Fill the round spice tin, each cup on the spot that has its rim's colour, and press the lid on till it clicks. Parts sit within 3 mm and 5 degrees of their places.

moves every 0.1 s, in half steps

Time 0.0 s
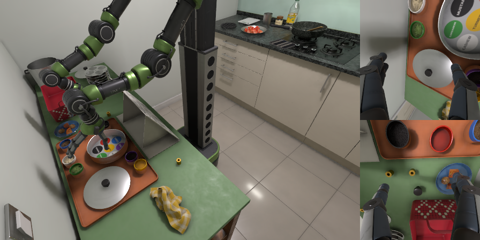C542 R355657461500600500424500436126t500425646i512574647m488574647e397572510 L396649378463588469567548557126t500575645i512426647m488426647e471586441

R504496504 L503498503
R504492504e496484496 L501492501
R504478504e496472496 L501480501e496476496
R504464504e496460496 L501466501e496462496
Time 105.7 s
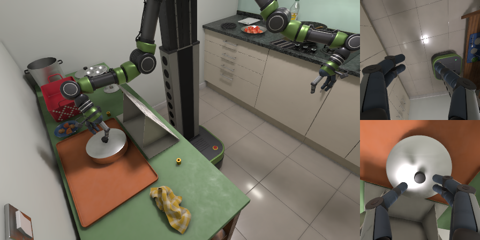C542 R396656410497600502410496544051t500466645i512534646m488534647e450596469 L676648464500600500405500469060t500539645i512462647m488462647e623575517

R483432486
R481458485
R485480489
hold
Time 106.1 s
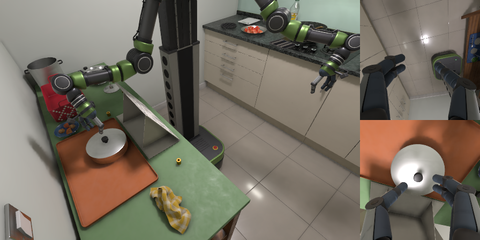C542 R393647407497600502410496544051t500466645i512534646m488534647e447595467 L676648464500600500405500469060t500539645i512462647m488462647e623575517

hold
hold
hold
hold
hold
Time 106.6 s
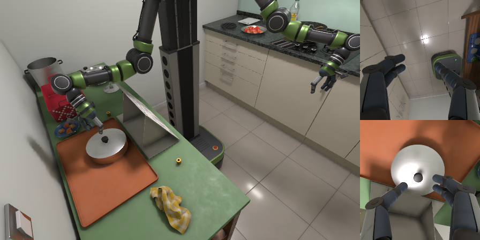C542 R393647407497600502410496544051t500466645i512534646m488534647e447595467 L676648464500600500405500469060t500539645i512462647m488462647e623575517

hold
hold
hold
hold
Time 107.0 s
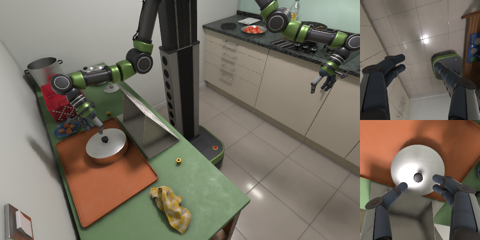C542 R393647407497600502410496544051t500466645i512534646m488534647e447595467 L676648464500600500405500469060t500539645i512462647m488462647e623575517

hold
hold
hold
hold
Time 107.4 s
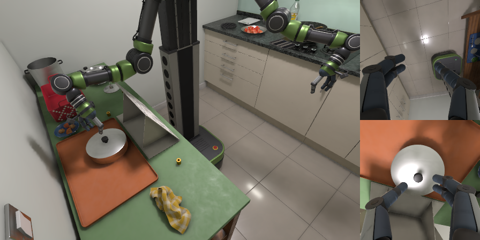C542 R393647407497600502410496544051t500466645i512534646m488534647e447595467 L676648464500600500405500469060t500539645i512462647m488462647e623575517

done
